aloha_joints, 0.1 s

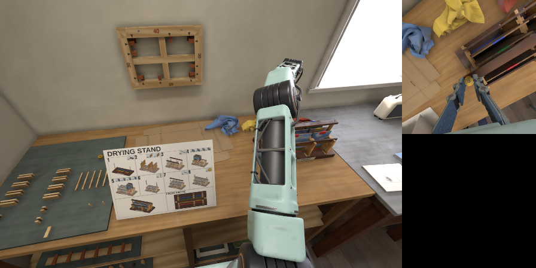R joints 17 62 -33 44 30 80 157, 622 -327 206, 0 0 -100, -29 -96 0, 22. Torso joints 453. Base. Camera 3 122 747, 74 -11 -67, -15 -99 0
[0.300, 1.090, -0.582, 0.762, 0.518, 1.393, 2.744, 0.16, 0.453, 0.000, 0.000, 0.000]

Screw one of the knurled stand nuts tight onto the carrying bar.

[0.300, 1.093, -0.582, 0.755, 0.516, 1.403, 2.744, 0.09, 0.453, 0.000, 0.000, 0.000]
